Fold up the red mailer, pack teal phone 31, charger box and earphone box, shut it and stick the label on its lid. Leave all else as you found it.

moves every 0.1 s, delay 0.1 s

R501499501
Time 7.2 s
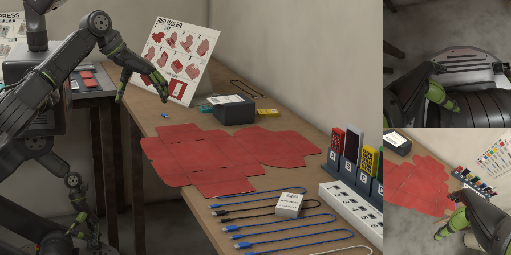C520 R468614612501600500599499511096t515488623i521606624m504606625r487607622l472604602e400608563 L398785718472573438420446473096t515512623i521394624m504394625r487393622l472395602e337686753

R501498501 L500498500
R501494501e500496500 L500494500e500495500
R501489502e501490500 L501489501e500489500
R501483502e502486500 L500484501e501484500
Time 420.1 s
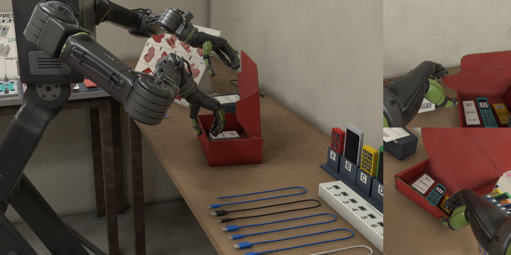C520 R511649638500600500597500523019t515532623i521565625m504567625r487567622l472569609e476598555 L527614690538583460413517454073t515497625i521409626m504409626r487409622l473411609e456594764

R499509499t500499502i500497501m500497501r500495500l500496500 L513503541488488493500e468494520
R500505499m500496501l500497500 L514507539487488493500e473496514
R500504499t499498502i500498501m500496501r500495500l500495500 L515509533488488493500
R499503499t499500500 L517512525489488493500
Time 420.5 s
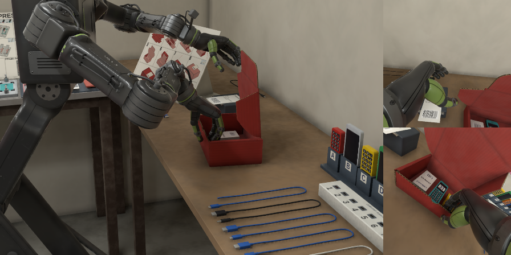C520 R511653638500600500597500523015t515533624i521562626m504564625r487563622l472565609e475601555 L533616706552572454423516438073t515497625i521409626m504409626r488409622l473411609e442591773

R499502499t501513496i500492498m500496499r500496500l500495500 L518513516489489494500
Rt500504500i500496500m500495500l500497500 L518514507490490495500
R499500499t500502501i500496500m500495500r500494500l500495500 L518514498491490495500
R499500499t500494501i500502500m500495500r500494500l500495500 L519515490491491495500
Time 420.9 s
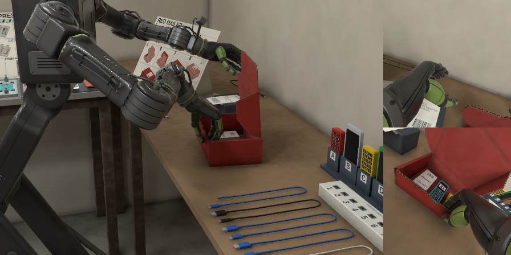C520 R511654638500600500597500523004t515539624i521556625m504558625r487558622l472559609e475601555 L542622714566558453437510423073t515497625i521409626m504409626r487409622l473411609e440596772

Ri500502500m500494500r500494500l500495500 L515512489493493496500
Rm500495500l500496500 L507505493
R499501500t501513496i500494498m500498498
R498505500t503529489i499485495m500495496
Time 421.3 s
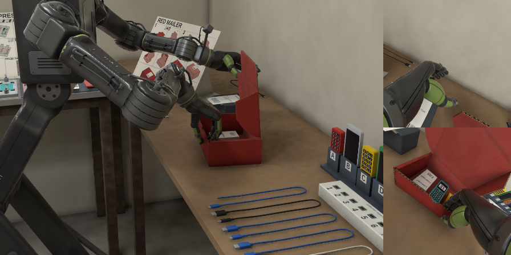C520 R511654638500600500597500523006t515534624i521558625m504553626r487551622l472553609e475601555 L548626711572551454443506418073t515497625i521409626m504409626r487409622l473411609e444605765

R498507500t505540478i499479490m501491494 L498499499500500499500
Rr501496498 L499499499
Ri500480490m501489494r501493497
Rr501493496
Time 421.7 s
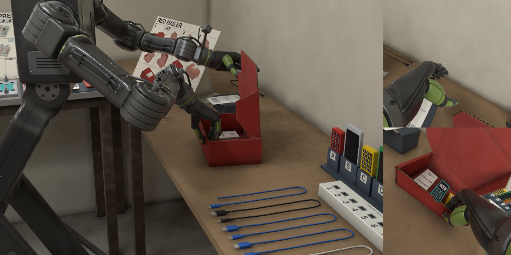C520 R511655638500600500597500524000t515542622i518554624m505553624r487552622l472553609e475602556 L548625711573551454444507418073t515497625i521409626m504409626r487409622l473411609e444606765

hold
Rm501490495r501494497
L498499498
R499506499 L492499490500499500500
R499508499e500500501 L484500480e502506495
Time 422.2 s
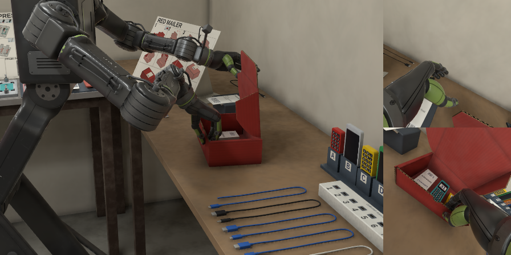C520 R511655638500600500597500524000t515542622i519554624m505553624r487551622l472553609e475602555 L548625710573551454444507418073t515497625i521409626m504409626r487409622l473411609e444606764

L476501475
L474502475500501500500
Rt506535478r501496498 L479502473500506500500t501503499
L487501470501512500500r500501500l499497499
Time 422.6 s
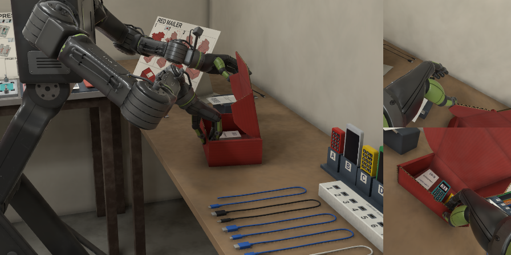C520 R511655638501600500597499524000t515542622i519554624m505553624r487550621l472553609e475601556 L540626703573551455444507417069t514494625i521409626m504409626r487409622l473411609e444609762

L495500473502516500500t501496500i500503500m500502500
L500499476502518500500t502487500i500508500m500505499r500503500l499499500e505490506
Rt505535479r501495498 L503499479502518500500t502476498i500514500m501509499e507487506
L504499481502517501500t502479497i500514499m501510499r500504500l500502500
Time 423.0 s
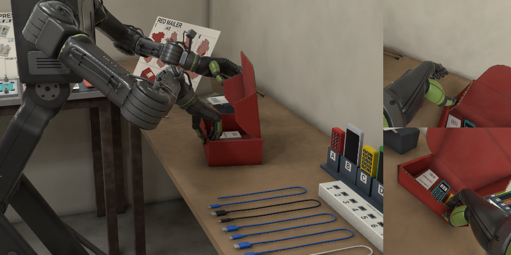C520 R512655638501600500597499524000t516542622i519554624m505553624r487551621l472553609e475602556 L536627690562552441428509431060t514487625i521413626m504411625r488410622l473410609e444608763

L504498483501515501500t500513500i500498499m500501500r500503500l499500500
L504499485501513500500t501522502i500495500m500500501r500505500l499502500
L504499486501512500500t501527502
L504498488501510500500t502514500i500502500m500504500r500505500l501506500
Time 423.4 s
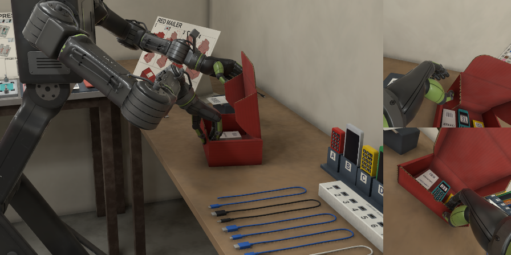C520 R512655638501600500597499524000t515542622i519554624m505553624r487551622l472553609e475601556 L537627684549554431415509448042t514476623i521420625m504418625r488414622l472411609e447604764

L503499490501508500500t502507500m500503500l501505500
L503499491501507500500t502499500i500505500m500505500r500505500l501505500
L503499492501507500500t501492500l500504500
L503499493501506500500t501494500i500502500m500501500r500506500l500506500
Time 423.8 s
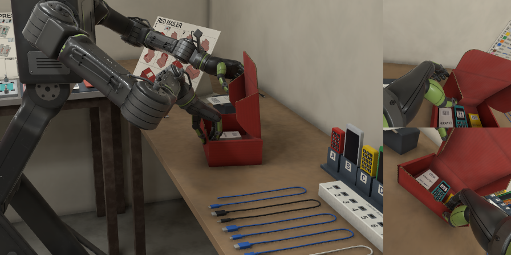C520 R512655638501600500597499524000t515542622i519554624m505553624r487551622l472553609e475601556 L538627678537555425408510462059t514495624i521421625m504421625r488420622l473418609e450601764

L502499494501505500500t501479499i500509499m500505499
L502499494500505500500t502472496i500514498m500508498r500505500l500505500
L502499495500505500500t503463490i499520495m500512497
L502499496501504500500t504465486i499520494m500511497r500504500l500504500
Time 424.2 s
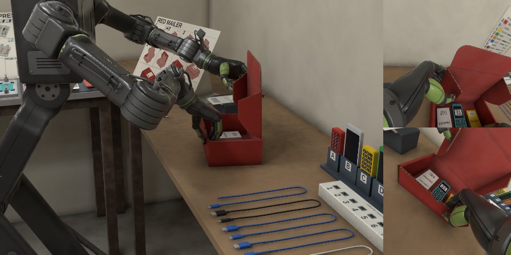C520 R512655638501600500597499524000t515542622i519554624m505553624r487551622l472553609e475601556 L539627676530556423405510470034t515477624i521429625m504427625r488426622l473424609e453599764

L501498496501504500500t503478491l500503500
L501498495500504500500t502484493i500521493m500513497r500511500l500511500
L501499495500505500500t501491497i500519494m500512498r500511500l500511500
L500499494500505500500t501489496i500519494m500511498l500509500
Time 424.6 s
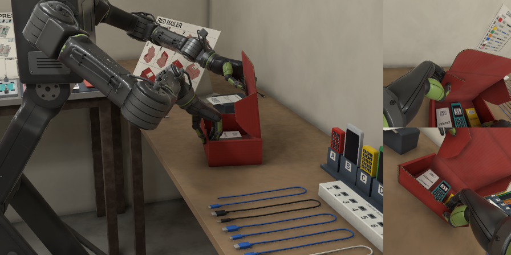C520 R512655638501600500597499524000t515542622i519554624m505553624r487550622l472553609e475601556 L540626674525556421403510476001t516454617i520440622m504437622r488432622l472430609e455597764

Rr501497498 L500499495501504500500t502484493r500507497
L499499494501504500500r501507497
L499500494500504500500t503481490m501508496
Rm500491495r501496498 L499500494500503501500t503476488i498520491m501513495r501505498l500505500
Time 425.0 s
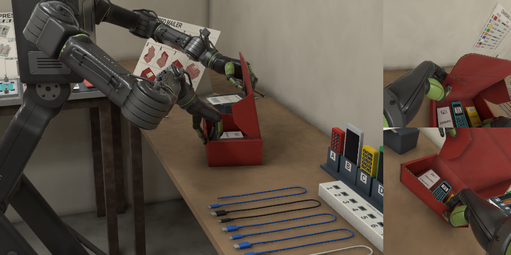C520 R512655638501600500597499523000t516543622i519555624m505553624r488550621l472553609e475601555 L541626674521557420402511482000t515458619i522444623m504441623r487438622l472439609e457594764

L499500494500503501500
L498500494500503500500
L497501494501504500500t504475487i499522490m501514494l500503500
L496500494501504501500
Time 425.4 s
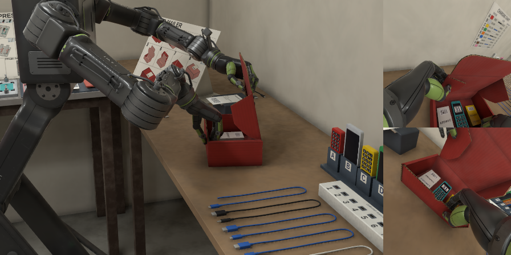C520 R512655638501600500597499523000t516543622i519555624m505553624r488550621l472553609e475601555 L542626673518557420402511486000t514458620i520444623m504442624r488439622l472444610e458592764

hold
hold
hold
Lt504473486i497520490m499514493
hold
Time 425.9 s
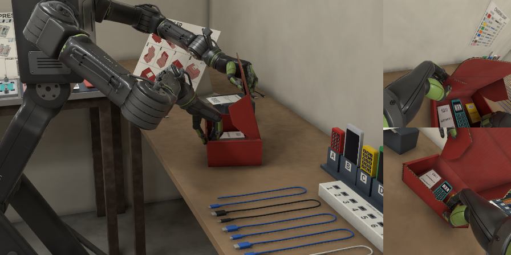C520 R512655638501600500597499523000t516543622i519555624m505553624r488550621l472553609e475601555 L541626673515558420401511489000t515459620i522446624m506442624r488439622l472446610e459589764

L497501495t503479491i498515493m500511495r500503499
L493502495t501493497i500505498m501504498r500501500
L490502494t500501500i500499500m501499500r500499500l500499500
Rr500497499 L492501494t500503500i500497500m501497500r500497500l500496500
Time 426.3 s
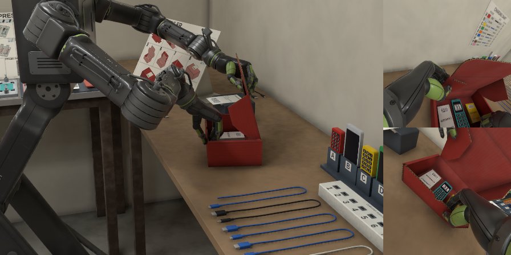C520 R512655638501600500597499523000t516543622i519555624m505553624r488550621l472553609e475601555 L541626673515558420401511489001t515460621i523446624m504442625r488438622l472446610e459590764

L494500495t501500500i500499500m501501500r500500499l500499500
L491499499t501501500i500499500m501500500r500499499l500498500
L487497503t501509501i500490500m500492500r500494499l499489500
Rt505535479r500499499 L489498503t502519502i501481500m500487499r500489499l500479500
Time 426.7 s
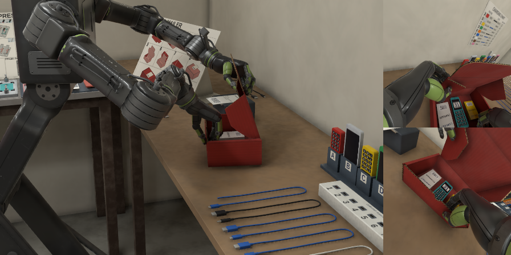C520 R512655638501600501597499523000t516543622i519555624m505553624r488549621l472553609e475602555 L538626672515558420401511490008t513463621i523442625m506438625r488434622l472444610e457590765

L495498504t502514503i499487500m499492499r500495500l501489500
L496490517t502524501i498485500m498484498r500488499l501485500
Rm500491496r501497499 L494479531t502526499i498487500m498481498r500485499l501487500
L493473538t501514500i499490501m498483498r500488499
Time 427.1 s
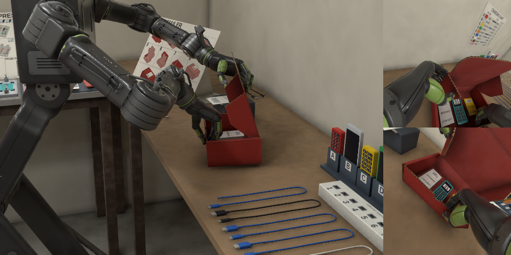C520 R512655638501600501597499523000t516543622i519555624m505553624r487550621l472553609e475602555 L535624676514558420401510490044t515482624i522425625m505422625r488422622l472426610e454588768

L494471535t499495501i500500501m500501501r500504500l500501499e483459517
L499469519504500498500t499487501i500501500m500511502r500512501l500502499e493463509
Rt505534479i500477489m501490495 L505467502508501495500t499489500i500499500m501513502r500506501l500502499e502475502
L508464489512501493500t500501500i500501500m500500501r500503500l500501500e511482496
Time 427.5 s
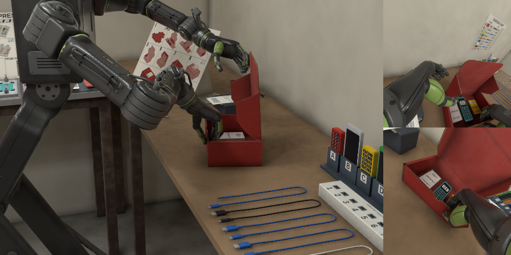C520 R512655638501600500597499523000t516543622i519556625m504553624r488550621l472553609e475601555 L533612689515559421401512489059t515490625i521417626m504415625r488418621l472419609e447572775

L508463484514501491500t500491499i500511499m500501499r500503500l500503500
Ri499479490r501496498 L506465481515501490500t500497500i500504500m500504500r500503500
L504471479515501490500t500496500i500504500m500505500
L503477478515501491500t500498500i500501500m501500500
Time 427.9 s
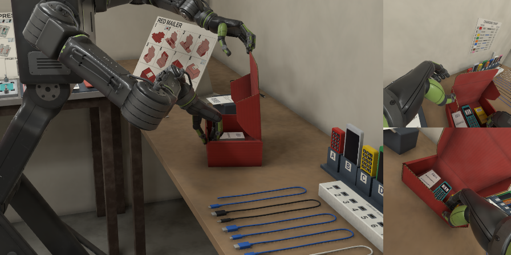C520 R512655638501600500597499523000t517543622i521556625m505553624r488550621l472553609e475602555 L536599685521569431403523494048t515484624i521423625m504418625r488422622l472420609e453565773

L502482477515501491500t501482497i499511499m500503499
L501486478515500490500t500499500i500501500m500501500
L501489479515500490500t500505500i500498500m500502500
L501492480514501490500t499510501e520489482
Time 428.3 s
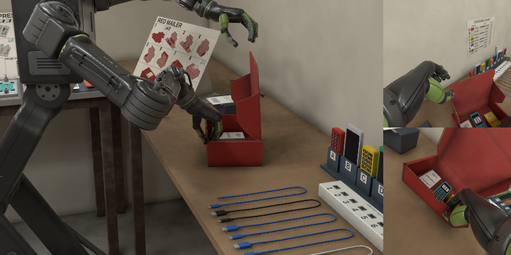C520 R512655638501600500597499524000t516543622i518556625m505553624r488550621l472553609e475602555 L538590675532581450408539503032t516473623i521429625m504423625r488423622l472421609e462561766

L502495482514501490500
L503497484515501490500
L503500484515501491500
L505503485515500491500
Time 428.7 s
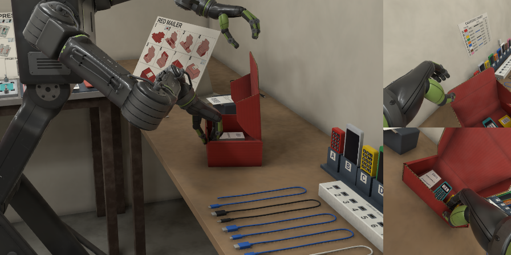C520 R512655638501600500597499524000t516543622i518556625m505553624r488550621l472553609e475602555 L540588669542584465413549512044t515482624i521424625m504423625r488423622l472421609e470557759

L505505486514500491500
L503504491509500494500
hold
hold
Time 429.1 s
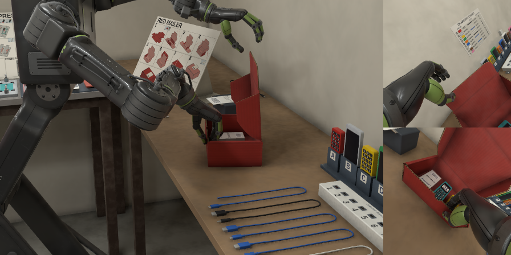C520 R512655638501600501597499524000t516543622i518556625m505553624r488550621l472553609e475602556 L542590663553583484421556524044t515483624i521424625m504423625r488423622l472421609e476556751

hold
hold
L507503493500508500500
L514509487500513501500t500499500r500502500l500501500
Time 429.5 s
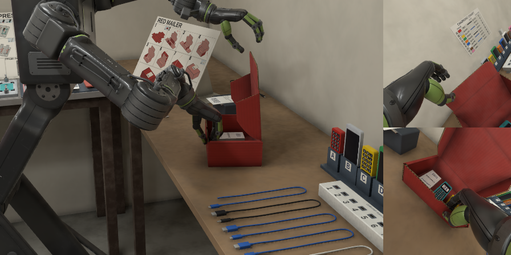C520 R512655638501600501597499524000t516543622i518556625m505553624r488550621l472553609e475602555 L542590663554583484421556524044t515483624i521424625m504423625r488423622l472421609e477557751

L513522490502510506500t501493500i500503500m500501500e505502494
L508535495504504511500t500498500i500502500m500503500r500502500l500502500e508500489
Ri501478489 L506540498505501512500t501489499i500505500l500502500e509503487
L504539500504501509500t501482496i500509499m500506499r500502500l500503500e508509489
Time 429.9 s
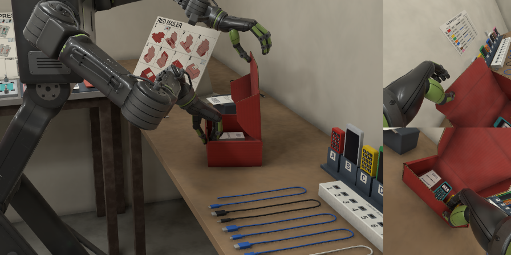C520 R512655638501600500597499524000t516543622i518556625m505553624r488550621l472553609e475601555 L547599659544588480420548536038t515479624i521426625m504425625r488425622l472422609e479557748

L501527501500503499500t502476493i500513497m500507498e501520501
Ri498479490r500496498e499502502 L497514502495505490500t501487496i500508498m500505499r500506500l500506500e493529512
L494506503492505486500t498516504i500494502m500499502r500502500l500502500e487537518
L493502504491505484500t498521506i500492503m500499502r500502500l500502500e485540516
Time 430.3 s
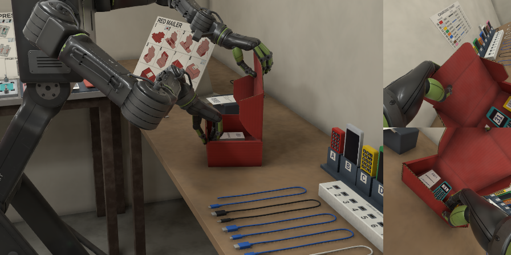C520 R512655638501600501597499523000t517543622i522556625m505553624r488549621l472553609e475601556 L548611659540589480420545540012t517461620i521436623m504431624r488427622l472425609e479565748

L494501504490504483500t497521504i500493502e482541516
L495499504490504484500t499504501i500499501r500505500l500504500
L494499503490505484500i500502500m500501500r500502500l500502500
L494500504490505484500t501488498i500505499m500502499r500506500l500505500
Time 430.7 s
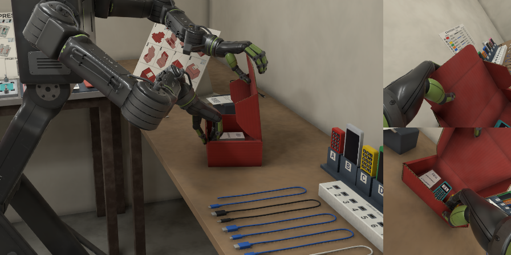C520 R512655638501600500597499523000t517543622i521556625m505553624r488549621l472553609e475601555 L547612660557575467435566537037t515482625i521428626m504431625r488430622l472428609e472581755

L495501504489504484500t502475494i500511497m500505498
L496501504489504484500t503464488i499516495m500507497e474548497
L497501504489504484500t503456481i499521493m500510497e475545493
L498502506489503485500t502469485i499515495m500506498e480536491
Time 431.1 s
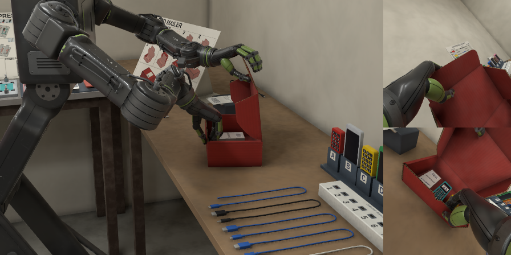C520 R512655638501600501597499523000t517543622i521556625m505553624r488549621l472553609e475601555 L544611660570553451456585530015t518467622i521437624m504436623r488436622l472433609e462599756

L498501506489502485500t501479490i500511497m500505499r500502500l500503500
L498499505488503484500t499487495i500509498m500502500r500504500l500504500
L497499504487503483500t498495499i500506499m500500502l500505500
L496499504487504484500t497500501i500503500m500497502
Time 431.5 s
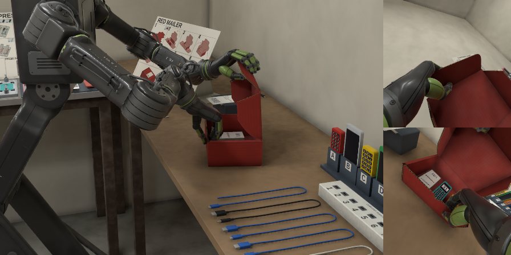C520 R512655638501600501597499524000t517543622i521556625m505553624r488550621l472553609e475602556 L544612661576530442475595518000t519456620i521441623m504443622r488438622l472436609e456611753

L497498503491503489500t497503501i500500501m500496502
L498497502t498502501i500499501
L493495502498500497500t499499500i500500499m500501500
L486492502t501498499i500500499r500499500l500498500
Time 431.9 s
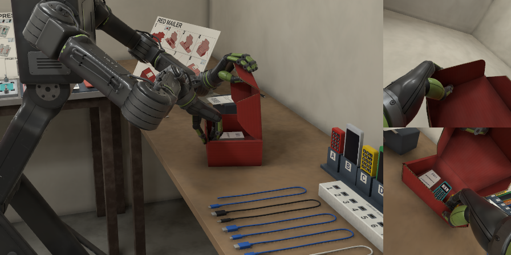C520 R512655638501600501597499524000t517543622i521556625m505553624r488550621l472553609e475601556 L543612662577513437490599508006t518461622i521441624m504439624r488440622l472439609e458612750

L483490502499500499500t500499498i500498499m500499499r500496500l500496500
L482489501500500500500t500496498i499500500m500500499r500498500l500498500
L485487501502500502500t499498499i500499500m500498500r500497500l500497500
L489486500504500505500t499503500i500496501m500495501r500494500l500494500
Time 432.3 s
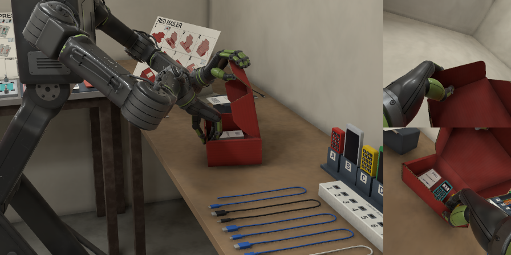C520 R512655638501600501597499524000t517543622i521556625m505553624r488549621l472553609e475602556 L536609662577512437491599507009t519464622i520439623m504440623r488438622l472436609e454612753

L491484500506500507500t498517501i501484501m500487501r500486500l499486500
L491484499506500507500t497511502i501488502m500494502r500495500l500495500
L492481499506500506500t498515502i501484501m500488501r500490500l501490500
L494478498505501506500t498506501i500496501m500495501r500497500l501497500
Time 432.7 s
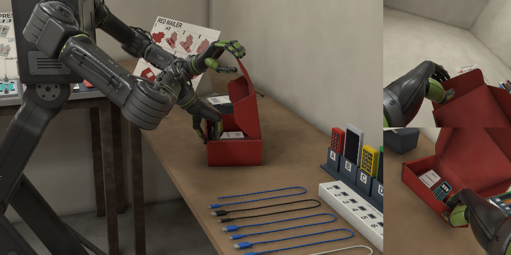C520 R512655638501600501597499524000t517543622i521556625m505553624r488550621l472553609e475601556 L532603662576524439481597515031t517475623i521427625m504430624r488427622l471426609e451610758

L501469496503501504500t499509500i500496500m500491500r500492500l501492500
L508462494t500503500i500502500m500497500r500498500l500497500
L518466494t500505500i500499500m500496500r500496500l500496500
L526476495e522487492
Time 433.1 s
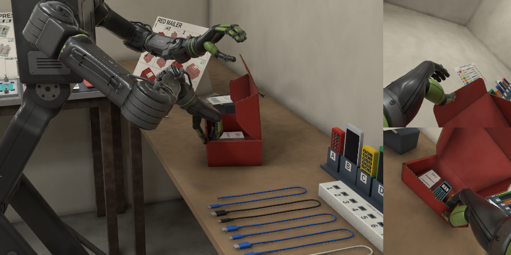C520 R512655638501600501597499524000t517543622i521556625m505553624r488550621l472553609e475601556 L532593661573531440476595520046t515483624i521421626m504423625r488422622l472420610e454605760

L520487497m500498500
L508495499
hold
hold
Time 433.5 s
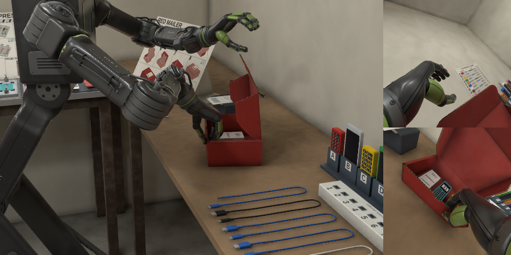C520 R512655638501600501597499524000t517543622i521556625m505553624r488550621l472553609e475601556 L541585659573531440476595520051t515486624i521420626m504420625r488419622l472418610e460601757

L494510501
L489522502500499500500
Rt503534479r501495498 L483526502
L479526500e484513502
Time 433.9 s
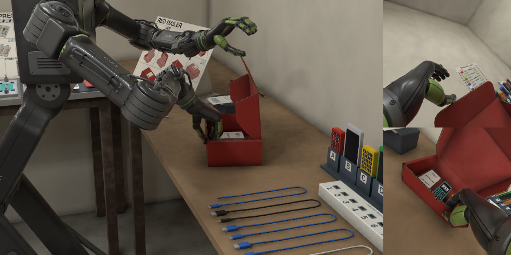C520 R512655638501600501597499524000t517543622i521556625m505553624r488550621l472553609e475601556 L538589660574531440476595519050t515485624i521420626m504420625r488419622l472418610e457604757

L484531498501500501500t499506501e487510501
L491533498503499504500t499508501
Rr501496498 L499527497506497508500t499510501
L504517496508495511500t498510500
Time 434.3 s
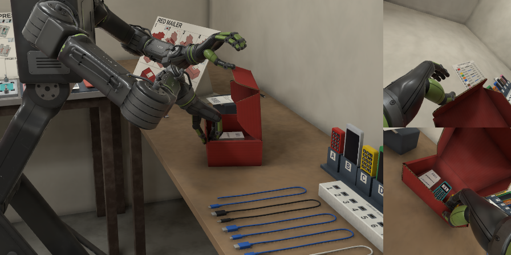C520 R512655638501600501597499524000t517543622i521556625m505553624r488549621l472553609e475601556 L532601660573534441473594521046t516481624i521420626m504420625r488419622l472418610e451609758

L505510496509493512500t498509500
L505508496509492513500t498508500
L505506497510491514500t498508500
L505506497510491514500
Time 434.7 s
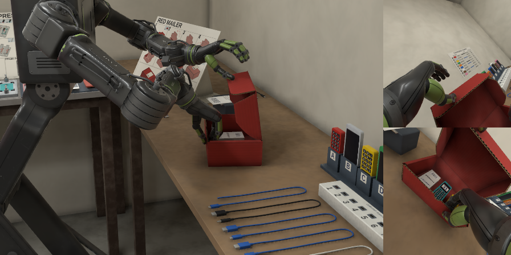C520 R512655638501600501597499524000t517543622i521556625m505553624r488550621l472553609e475601556 L533607659571553453455585528050t516485625i521420626m504420625r488419622l472418610e458602758

L506506498508491514500
L507505499507491514500t497508500
L507505499507491515500
L507505499506491515500t497506499e522482485
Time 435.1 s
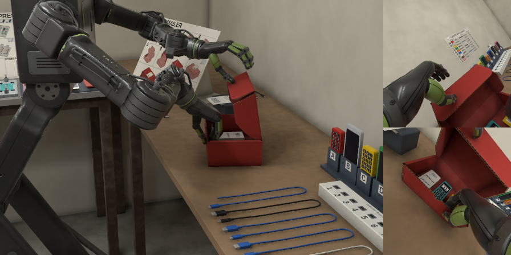C520 R512655638501600501597499524000t517543622i521556625m505553624r488550621l472553609e475601556 L536610659563571470435570530052t516487625i521420626m504420625r488419622l472418610e467594754

L508505499506491514500t497505499
L508504500506491514500t497504499
L507504500505491515500t497502500
L507504501504491515500
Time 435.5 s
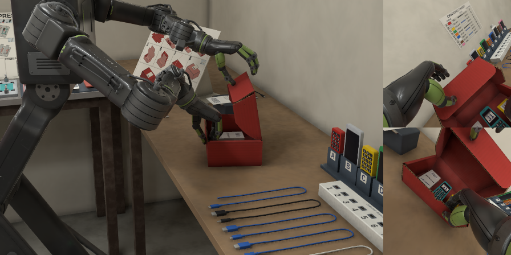C520 R512655638501600501597499524000t517543622i521556625m505553624r488550621l472553609e475602556 L539613659549586484418551525056t515491624i521420626m504420625r488419622l472418610e476587747

L507505501504491515500t498500501
L507505501503492515500t500496501i500501500m500501500r500501500l500501500
L505505500503492513500t501489500i500505500m500502500
L502504500502492511500t503477497i500511498m500505499r500504500l500503500
